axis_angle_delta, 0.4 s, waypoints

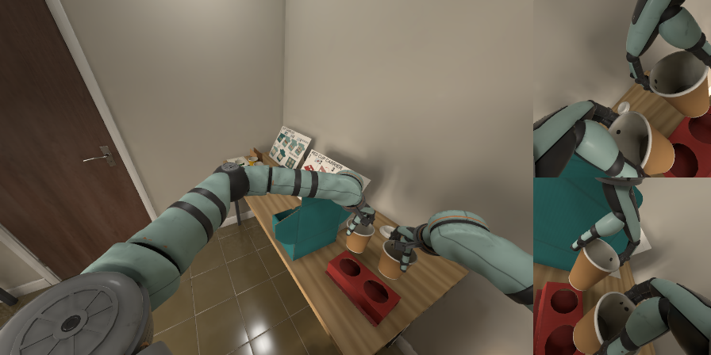R 548 -61 1058, 0 0 -100, 95 31 0, 67, tips 13 -6 105, 17 75 106, 3 74 105. L 588 43 1057, -1 0 -100, -86 51 1, 69, tips 12 6 105, 17 -80 106, 3 -72 106. Base. Head 34 29. Camera 93 51 1492, 70 49 -51, 56 -83 -3

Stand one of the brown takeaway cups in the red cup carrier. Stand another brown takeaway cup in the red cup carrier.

right position: -0.3 0.5 -10.1; rotation: 0.11 0.00 -0.99 3.1; gripper: 5.2; thumb: -0.1 1.1 0.2; index: 0.0 -0.4 0.1; middle: 0.0 -0.7 -0.1
left position: 0.3 -0.7 -10.0; rotation: -0.19 -0.40 -0.90 0.8; gripper: 5.4; thumb: 0.0 -1.1 0.2; index: 0.0 0.2 0.0; middle: 0.0 0.8 -0.1
base: 0.0 0.0 0.0
